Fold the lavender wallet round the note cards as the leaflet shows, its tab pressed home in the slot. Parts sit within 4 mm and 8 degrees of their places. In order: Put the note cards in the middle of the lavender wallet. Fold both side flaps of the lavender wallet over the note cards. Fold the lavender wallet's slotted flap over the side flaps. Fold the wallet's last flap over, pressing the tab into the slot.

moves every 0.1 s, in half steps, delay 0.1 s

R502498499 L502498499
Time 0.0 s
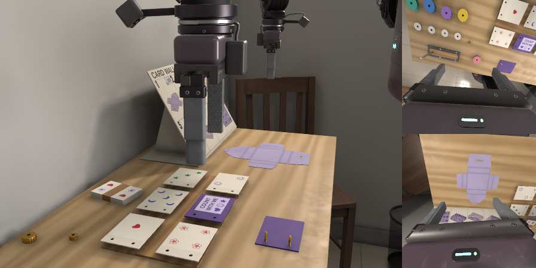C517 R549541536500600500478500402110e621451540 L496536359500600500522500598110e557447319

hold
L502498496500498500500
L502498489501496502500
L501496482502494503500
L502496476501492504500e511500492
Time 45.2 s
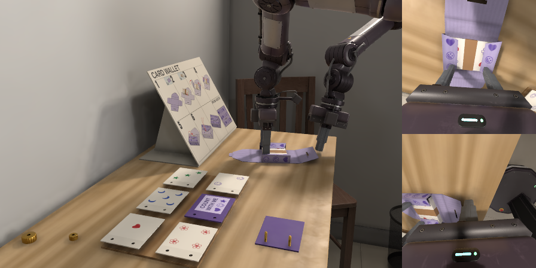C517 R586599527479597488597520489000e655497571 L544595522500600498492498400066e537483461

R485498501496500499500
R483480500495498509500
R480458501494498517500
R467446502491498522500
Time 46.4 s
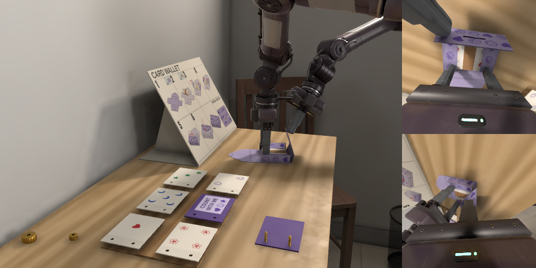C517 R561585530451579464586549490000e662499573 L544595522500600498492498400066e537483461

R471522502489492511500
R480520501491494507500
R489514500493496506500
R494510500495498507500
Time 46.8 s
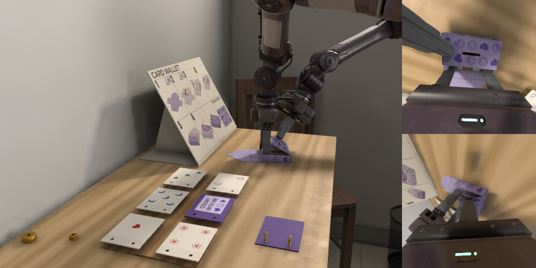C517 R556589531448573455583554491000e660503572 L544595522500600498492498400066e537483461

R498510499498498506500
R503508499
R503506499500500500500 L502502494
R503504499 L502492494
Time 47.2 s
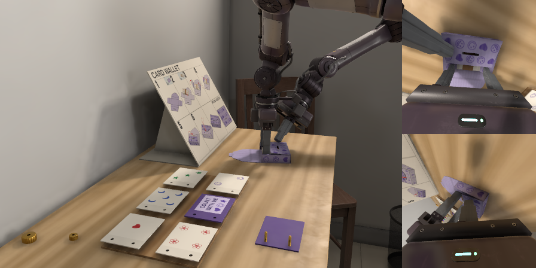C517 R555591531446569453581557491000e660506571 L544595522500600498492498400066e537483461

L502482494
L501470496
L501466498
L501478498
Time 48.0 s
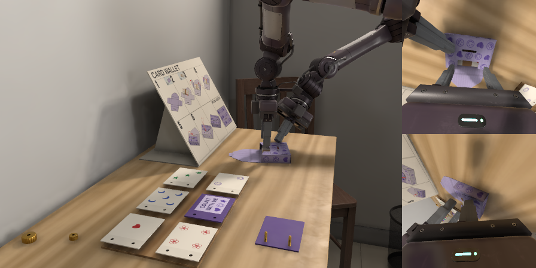C517 R555591531446569452581558491000e660506571 L544588521500600497492497400066e536479460

hold
hold
L500500496
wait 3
L482500502506472507460
L462500505510444512460
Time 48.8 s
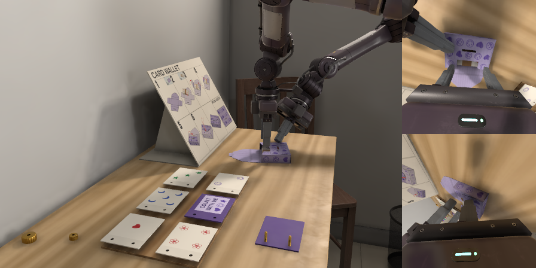C517 R555591531446569452581558491000e660506571 L544588521500600497492498400066e536479459

L452500503512436513460
L454500504512434513460
L454500502512434513460
L454500502512436513466
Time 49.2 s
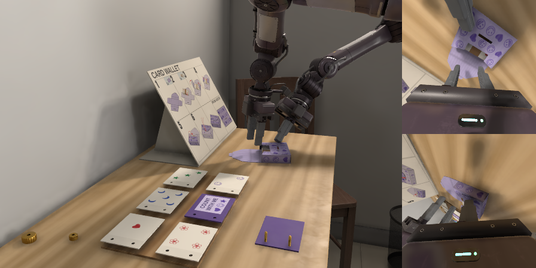C517 R555591531446569452581557491000e660506571 L534589522490599504537507408034e533483456

L454500502511436515500
L456502503511436515500e506516513
L456508503515436512500e505518510
L455514504519436512500
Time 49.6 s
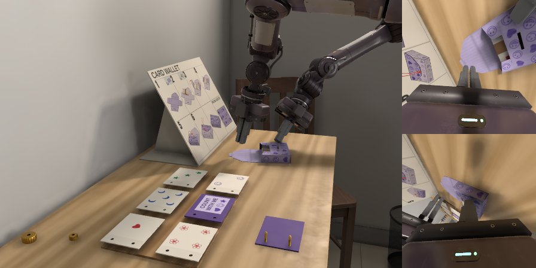C517 R555591531446569452581557491000e660506571 L524589523477597504575520438000e533486455

L456520503519436512500
L461522502520442510500
L478514500512464507500
L494504498
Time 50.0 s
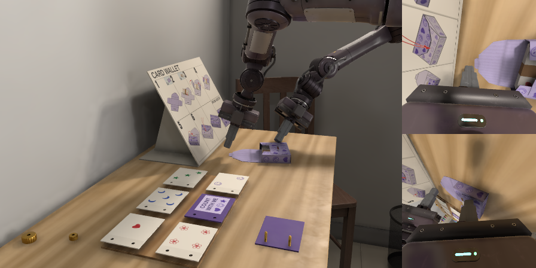C517 R555591531446569452581557491000e660506571 L514594524467594505593533483000e533493456

hold
hold
L500512500
L499524502
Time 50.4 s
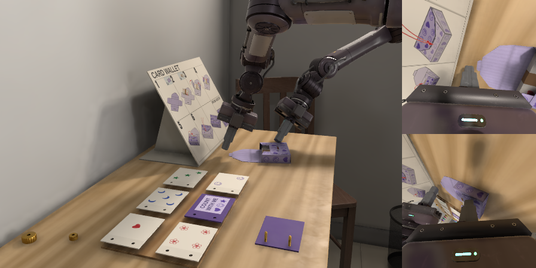C517 R555591531446569452581558491000e660506571 L513594524466594504593534488000e533494456

L502526501
L506518500
L512508496
L517504496
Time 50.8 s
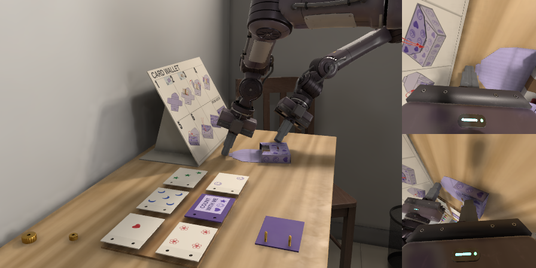C517 R555591531446569452581558491000e660506571 L513599525466594504593535488000e534497458

L517502496
L512500496
L510496497
L511492498
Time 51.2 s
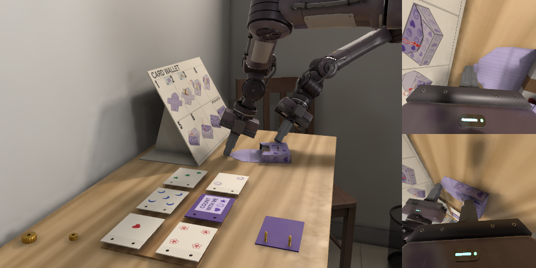C517 R555591531446569452581557491000e660506572 L515599524465594504593535488000e534497457

L511490498501500498500
L513492499
L513494499
L513496499
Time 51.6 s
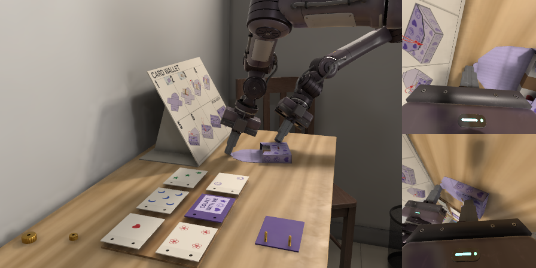C517 R555591531446569452581557491000e660506572 L516598524465594504593535489000e533496457

L513498499
L513498499e505498508
L513502499e506496511
L513504499e505502508
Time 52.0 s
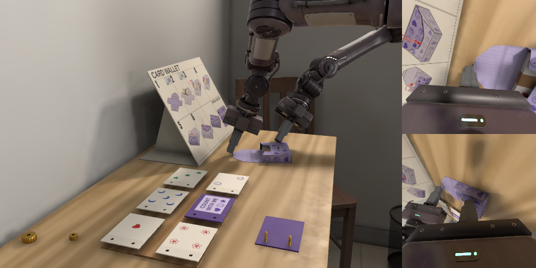C517 R555591531446569453581557491000e660506571 L518597524465594504593535489000e533495457

L511504498
L510506497
L510508497
L508504497
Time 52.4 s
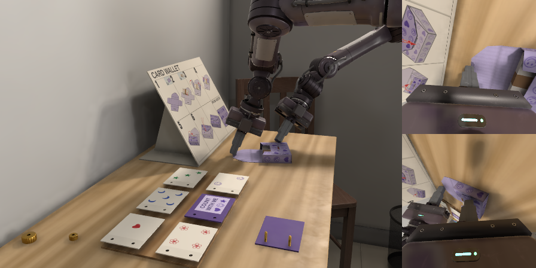C517 R555591531446569452581557491000e660506571 L520598524466594504593535488000e534495458

L503494497
L499486497
L487480499500500496500
L480482501499500491500
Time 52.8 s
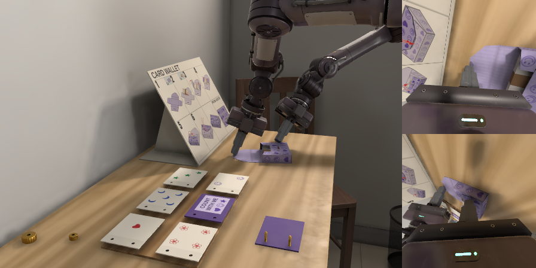C517 R555591531446569452581557491000e660506571 L520597524466594505593535488000e534495457

L478492500498500489500
L481500499498500489500
L489502500
L496500499501500498500
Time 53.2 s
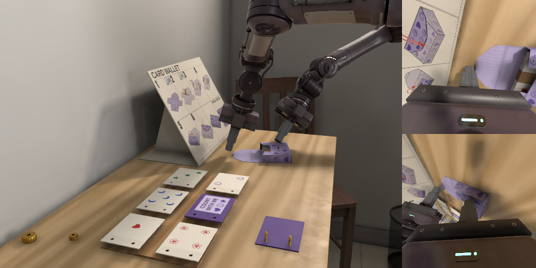C517 R555591531446569452581557491000e660506571 L516596524473596503596527488000e533494456

hold
hold
hold
L503510497501498498500
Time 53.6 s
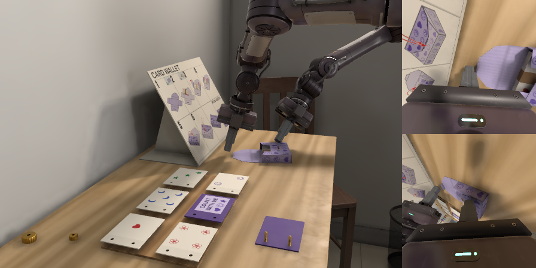C517 R555591531446569452581557491000e660506571 L515596524474597503596526488000e533494456

L506520496500498496500
L506520496
L505514498
L512508496501500498500
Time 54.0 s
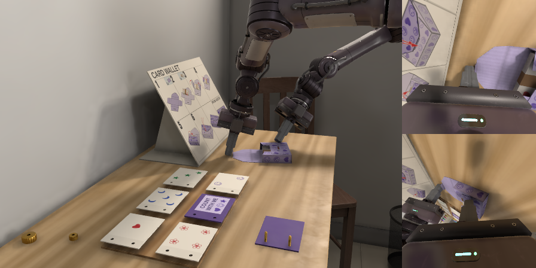C517 R555591531446569452581557491000e660506571 L516599524476597503596524489000e533496456

L520504497
L521502495500500496500
L514500497
L511492498498500493500
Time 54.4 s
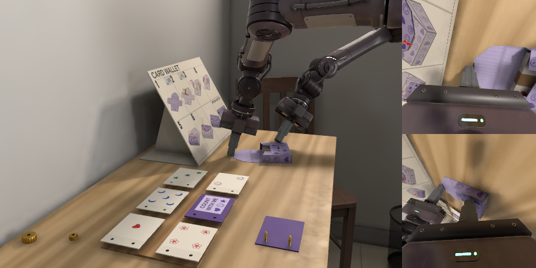C517 R555591531446569452582557491000e660506571 L518599524477597503597523489000e533497456

L511482498499500491500
L513474501501502487500
L515472499499502485500
L520472499498500484500
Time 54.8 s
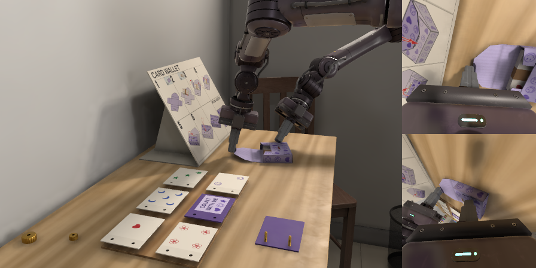C517 R555591531446570452582557491000e660506571 L519596523483599502598517489000e532495455

L522474498498500484500
L522480500499502487500
L517486500501502487500
L497492501500500489500
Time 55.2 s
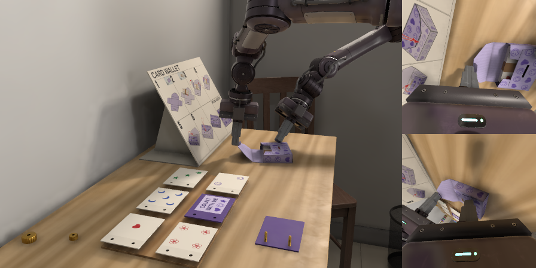C517 R555591531446570453582557491000e660506571 L522591523492600501599508489000e532493454

L480496503500500489500
L473510503499500491500
L475522499
L485518499501500498500
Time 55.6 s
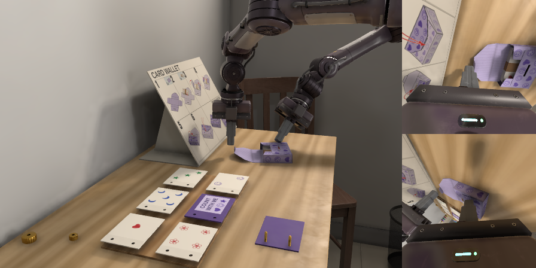C517 R555591531446569452581557491000e660506571 L517592524499600500599501489000e533494456

hold
hold
hold
L507520494500498500500
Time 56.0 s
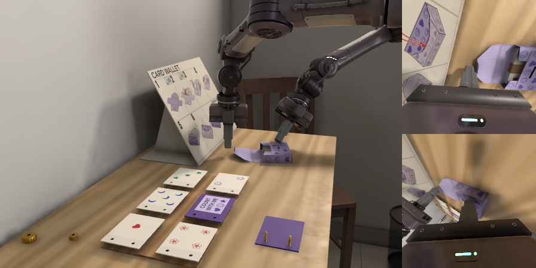C517 R555591531446569452581557491000e660506571 L516593524500600500599500489000e533496457

L514538490500496500500e505516508
L519528490500498504500
L519504494501500509500
L520478497500500511500
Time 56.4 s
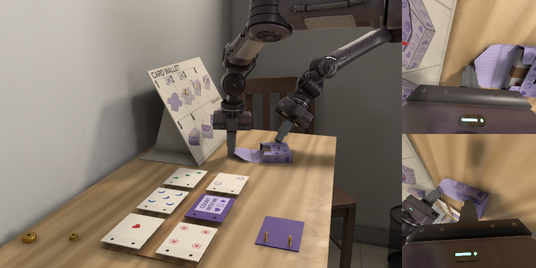C517 R555591531446569452581557491000e660506571 L518599523497600500600503491000e533497457

L524458498502500511500
L530452499502500511500
L537456497500500511500
L546462496501500509500
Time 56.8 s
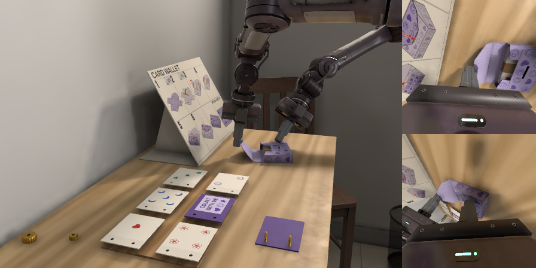C517 R555591531446570453582557491000e660506571 L523591522488599501599512491000e531493454

L551466496
L554476493500500496500
L554486493500500489500e504484506
L552496492499500485500e504482506
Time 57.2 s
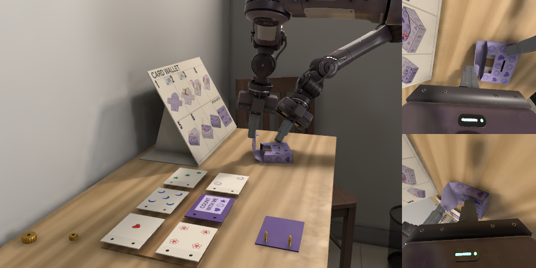C517 R555591531446569452581557491000e660506571 L535585522487599501599513491000e531490453

L548504493498502482500e501498503
L543512493498500484500
L539518493498500489500
L532520495
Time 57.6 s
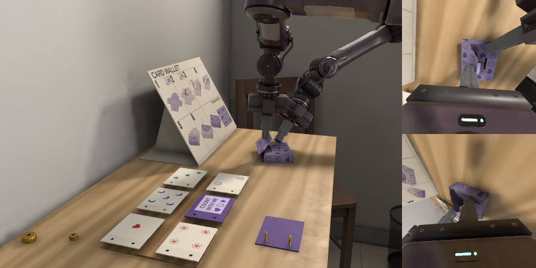C517 R555591531446569452581557491000e660506571 L545586521499600500600501491000e531488453

L526518495
L514510497
hold
hold
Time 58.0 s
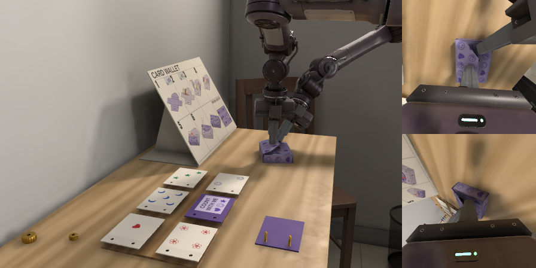C517 R555591531446569452581557491000e660506571 L549589520500600500600500490000e532491454

hold
L501500498
hold
L501502498
L499504497
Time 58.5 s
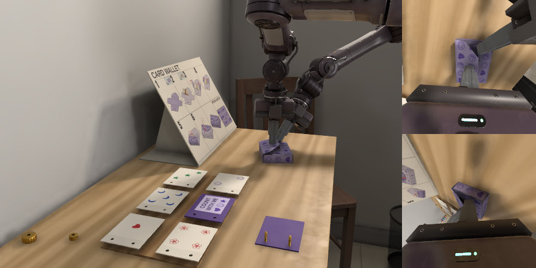C517 R555591531446569452581557491000e660506571 L549589520500600500600500490000e532491454

L501506498
L501506498
L503508499
L503508497
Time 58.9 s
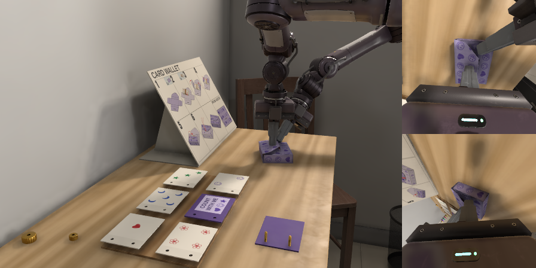C517 R555591531446569452581557491000e660506571 L549590520500600500600500490000e532492454

L505508498
L503510497
L503508497
L501506498
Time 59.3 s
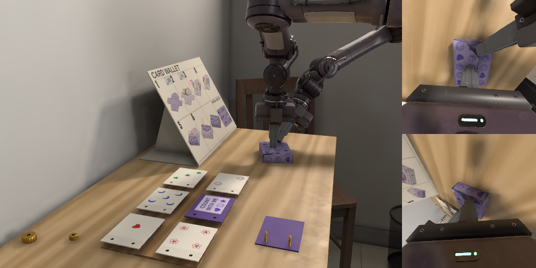C517 R555591531446569452581557491000e660506571 L550593520500600500600500490000e532493455

R501496498 L501506498
R501484498
R501482498
R501490498
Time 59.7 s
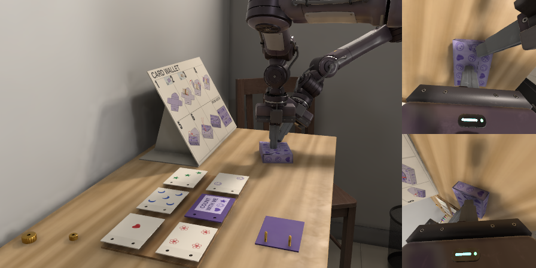C517 R555590531446569453581557491000e660506572 L550593520500600500600500490000e532493455

R501496498
hold
hold
R508476514500500500540 L498474489500500500540
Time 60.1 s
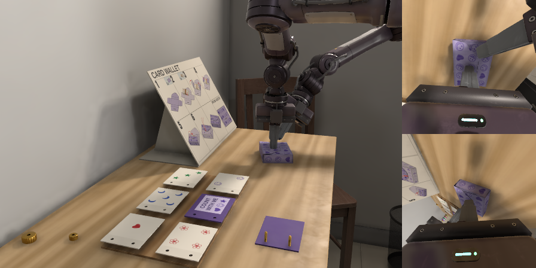C517 R555589531446570453582557491000e661505572 L550593520500600500600500490000e532493455

R515454529500500500540 L495442479500500500540e488464476
R520446538500500500540 L493430467502500501540e486442465
R526452540500500500540 L493436452500500500540e485444456
R528456545500500500540 L489440444500500500540e487452450
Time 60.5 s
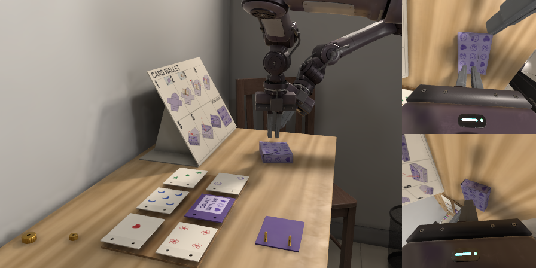C517 R558580538446570453582557490000e665500573 L548582515500600501600500490017e530486450

R524460543500500500540 L487444450500500500536e494450455
R513476527500500500540 L492466469e500464477
R503490508500500500527 Le501488496
L501500498
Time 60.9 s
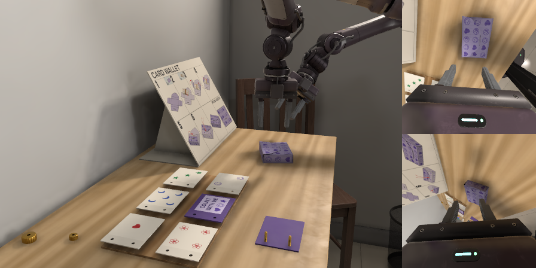C517 R563573545446569453581557490054e672496575 L546572506500600501600500490060e528475440

hold
R501500496
hold
hold
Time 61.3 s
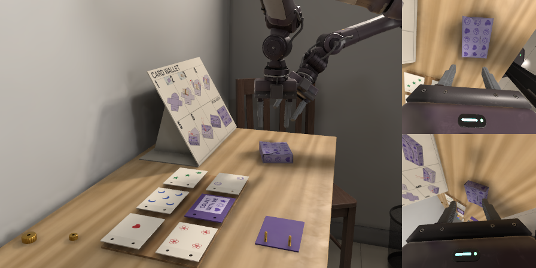C517 R562573545446569453582557490060e672496575 L546572507500600500600500490060e528475440

hold
hold
hold
hold
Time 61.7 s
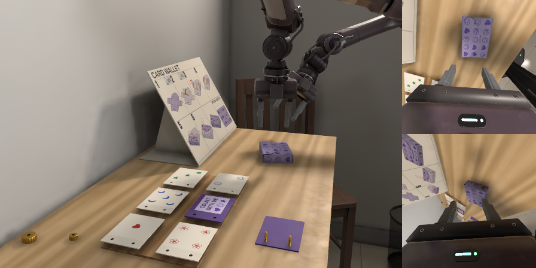C517 R562573546446569453582557490060e672496575 L546572507500600500600500490060e528475440

hold
hold
hold
hold
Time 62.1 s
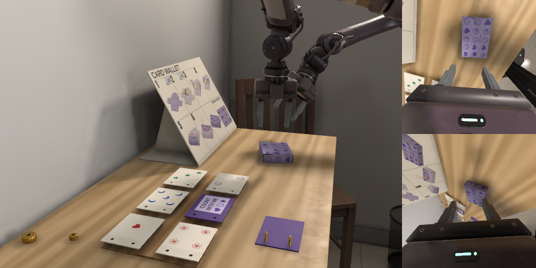C517 R562573545446569453582557490060e672496575 L546572507500600500600500490060e528475440

done
